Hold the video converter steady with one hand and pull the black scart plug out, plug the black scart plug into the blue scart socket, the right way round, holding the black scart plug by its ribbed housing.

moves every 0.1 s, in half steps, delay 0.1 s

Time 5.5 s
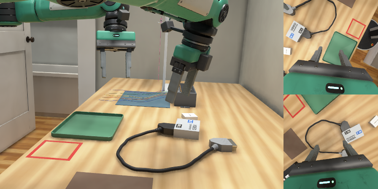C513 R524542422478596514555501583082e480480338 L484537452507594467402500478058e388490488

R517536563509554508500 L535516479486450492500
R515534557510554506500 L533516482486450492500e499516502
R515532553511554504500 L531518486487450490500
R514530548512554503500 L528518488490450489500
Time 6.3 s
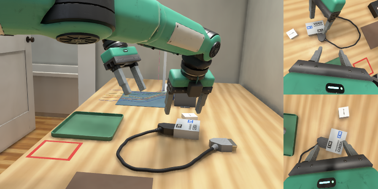C513 R530558445492591541599501517082e477492350 L498546445545584470444500417058e385497491

R502504504505518499500 L502504489498486496500
R500504504504516500500e498508508 L498510487497490498500e528330444
R500506504503516499500 L504502509499484495500e535272416
R502502501504516498500 L508490542502472492500e524306415
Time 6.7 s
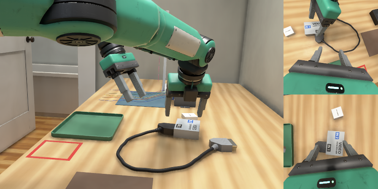C513 R531560447499589545600501502082e478493347 L498549439549582471451498413058e386485490

R500502500504516500500 L507488548502470492500e518384429
R500508504504522500500 L503502518500474493500e522436430
R501512510505528499500 L504514505497474494500e530448416
R500508504505520499500 L503504506499480495500
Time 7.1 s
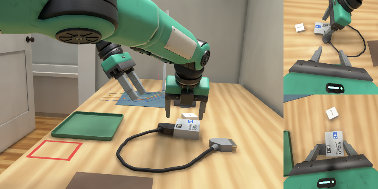C513 R532562448506588547599500486082e478492345 L500549446558579482471500404058e391454473

R500500500503510499500 L499500502499490497500
R497498501501504498500
L497500501
L497498501
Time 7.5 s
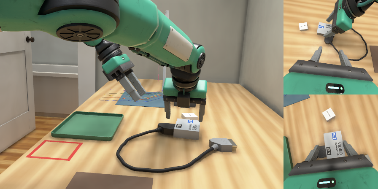C513 R533563448511587549598500479082e479491345 L501550446561578485477499403058e393449465

R498496499
hold
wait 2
R496496500
R493496500
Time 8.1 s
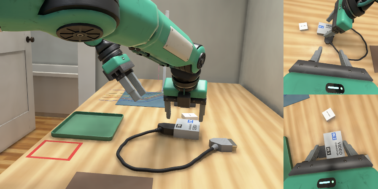C513 R533563448511587549598500479082e479491345 L501550446561578485477499403058e393449465

R494496499
hold
hold
R497498501
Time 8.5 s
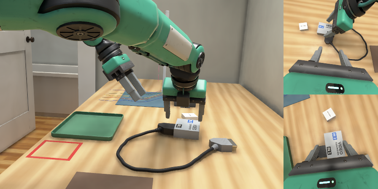C513 R532562448511587549598500479082e479490344 L501550446561578485477499403058e393449465

R502504504
R508512509
R512522516500502500500
R514530520
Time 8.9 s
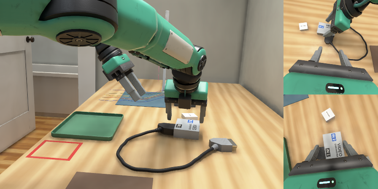C513 R534565450511587549598500479082e478492346 L501550446561578485477499403058e393449465

R510530519
R503526515
R499516509
R496506502
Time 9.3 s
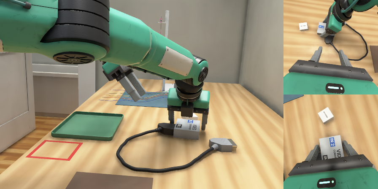C513 R536572454511587549598500478082e475500355 L501550446561578485477499403058e393449465

R498498499
hold
hold
hold
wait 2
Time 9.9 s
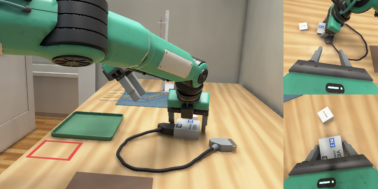C513 R537572454511587549598500478082e474501356 L501550446561578485477499403058e393449465

R495496497
hold
R497496498
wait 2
R497496498500500500460
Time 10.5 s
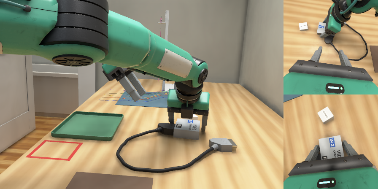C513 R537572454511587549598500478082e474501356 L501550446561578485477499403058e393449465

R497496498500500500460
R496498500500500500490
R496498500500500500490
R496498500500500500490
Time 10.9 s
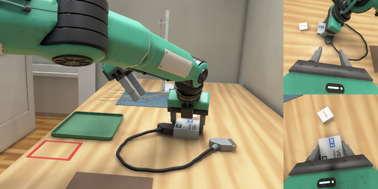C513 R537572454511587549598500478070e474501356 L501550446561578485477499403058e393449465

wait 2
R497498498
R497494498 L500500500
R497488498 L503502499
R492478498 L507508495
R482468494 L513514494
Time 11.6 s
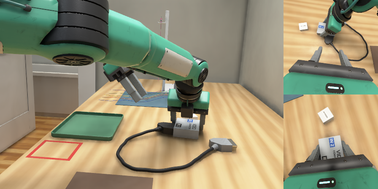C513 R536571454511587549598500478070e474500355 L502551446561578485477499403058e394450465

R475464492 L518516492501498498500
R468470491 L518516492
R468478491 L514512496
R478488494 L505506499
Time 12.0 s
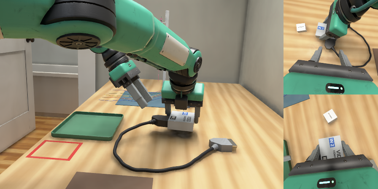C513 R531565452511587549597500478070e477493349 L506555445561578486478500402058e397455462

R488492500
L498498499
hold
hold
hold
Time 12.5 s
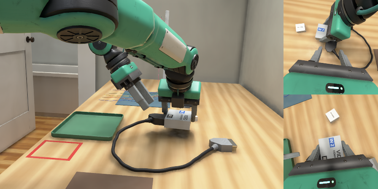C513 R530564452511587549598500478070e478491347 L507555445561578486478500402058e398456462

hold
hold
L493496500
R497496498 L493494500
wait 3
